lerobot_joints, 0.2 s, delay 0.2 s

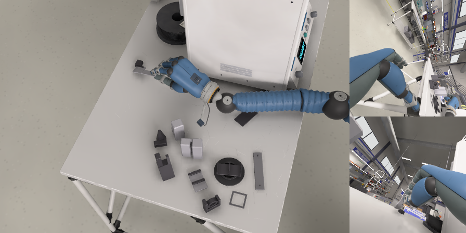R joints 86 21 98 40 -26 36 -75, 1167 -368 1095, 88 -24 -42, 41 -11 91, 0, tips 27 62 198, 30 87 200, 11 72 101, -19 69 90. L joints 142 61 6 141 -34 51 62, 615 261 953, 59 -81 3, -75 -53 40, 154, tips 26 17 196, 37 -167 199, 7 -168 200, -22 -169 194. Torso joints 108. Camera 669 531 2386, 24 -48 -85, -94 -32 -9
{"right_j1.pos": 86.5, "right_j2.pos": 20.9, "right_j3.pos": 98.3, "right_j4.pos": 40.4, "right_j5.pos": -26.3, "right_j6.pos": 35.6, "right_j7.pos": -75.5, "right_grip.pos": 0, "right_thumb_x.pos": 27.1, "right_thumb_y.pos": 62.0, "right_thumb_z.pos": 197.8, "right_index_x.pos": 30.2, "right_index_y.pos": 87.3, "right_index_z.pos": 199.9, "right_middle_x.pos": 11.2, "right_middle_y.pos": 71.8, "right_middle_z.pos": 100.7, "right_ring_x.pos": -18.6, "right_ring_y.pos": 68.8, "right_ring_z.pos": 90.1, "left_j1.pos": 141.6, "left_j2.pos": 61.1, "left_j3.pos": 5.6, "left_j4.pos": 141.5, "left_j5.pos": -33.7, "left_j6.pos": 51.0, "left_j7.pos": 62.1, "left_grip.pos": 100, "left_thumb_x.pos": 26.4, "left_thumb_y.pos": 17.3, "left_thumb_z.pos": 196.4, "left_index_x.pos": 37.1, "left_index_y.pos": -167.0, "left_index_z.pos": 198.5, "left_middle_x.pos": 7.0, "left_middle_y.pos": -167.7, "left_middle_z.pos": 199.6, "left_ring_x.pos": -22.1, "left_ring_y.pos": -168.6, "left_ring_z.pos": 193.7, "t1.pos": 108.2}

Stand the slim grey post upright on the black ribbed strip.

{"right_j1.pos": 86.7, "right_j2.pos": 20.8, "right_j3.pos": 97.6, "right_j4.pos": 39.1, "right_j5.pos": -31.4, "right_j6.pos": 35.4, "right_j7.pos": -70.6, "right_grip.pos": 0, "right_thumb_x.pos": 30.0, "right_thumb_y.pos": 71.3, "right_thumb_z.pos": 195.3, "right_index_x.pos": 31.9, "right_index_y.pos": 76.4, "right_index_z.pos": 196.3, "right_middle_x.pos": 11.1, "right_middle_y.pos": 71.2, "right_middle_z.pos": 101.4, "right_ring_x.pos": -18.6, "right_ring_y.pos": 68.9, "right_ring_z.pos": 90.1, "left_j1.pos": 141.5, "left_j2.pos": 61.1, "left_j3.pos": 5.6, "left_j4.pos": 141.4, "left_j5.pos": -33.7, "left_j6.pos": 51.0, "left_j7.pos": 62.1, "left_grip.pos": 100, "left_thumb_x.pos": 26.4, "left_thumb_y.pos": 17.3, "left_thumb_z.pos": 196.4, "left_index_x.pos": 37.1, "left_index_y.pos": -167.0, "left_index_z.pos": 198.5, "left_middle_x.pos": 7.0, "left_middle_y.pos": -167.6, "left_middle_z.pos": 199.6, "left_ring_x.pos": -22.1, "left_ring_y.pos": -168.6, "left_ring_z.pos": 193.7, "t1.pos": 108.2}
